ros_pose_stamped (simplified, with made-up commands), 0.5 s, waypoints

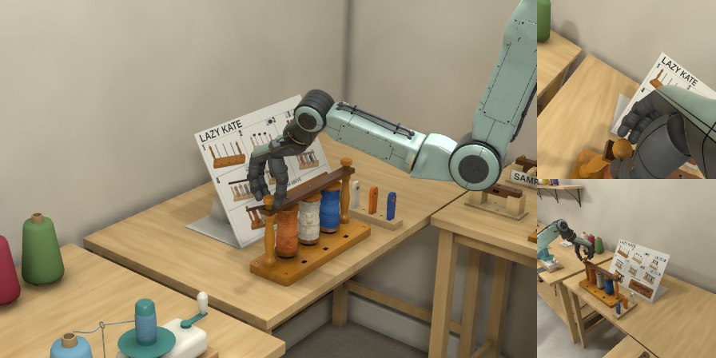R 571 249 197, 0 0 -100, 100 3 -1, 33, tips 19 30 149, 31 81 149, 8 82 150, -13 48 79. Base. Camera -879 1332 1013, 74 -55 -39, -59 -80 1
pose: {position: {x: 0.5706, y: 0.2494, z: 0.1968}, orientation: {x: -0.696, y: -0.718, z: 0.003, w: 0.000}}
gripper: {position: 0.0331}
thumb: {thumb_x: 0.0195, thumb_y: 0.0298, thumb_z: 0.1488}
index: {index_x: 0.0309, index_y: 0.0814, index_z: 0.1495}
middle: {middle_x: 0.0078, middle_y: 0.0825, middle_z: 0.1499}
ring: {ring_x: -0.0133, ring_y: 0.0483, ring_z: 0.0788}
base: {forward: 0.0000, left: 0.0000, turn_left: 0.000}

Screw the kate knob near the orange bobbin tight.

pose: {position: {x: 0.5710, y: 0.2496, z: 0.1971}, orientation: {x: -0.449, y: -0.893, z: 0.001, w: 0.002}}
gripper: {position: 0.0330}
thumb: {thumb_x: 0.0195, thumb_y: 0.0294, thumb_z: 0.1488}
index: {index_x: 0.0309, index_y: 0.0815, index_z: 0.1495}
ring: {ring_x: -0.0133, ring_y: 0.0483, ring_z: 0.0787}
base: {forward: -0.0001, left: 0.0000, turn_left: 0.000}
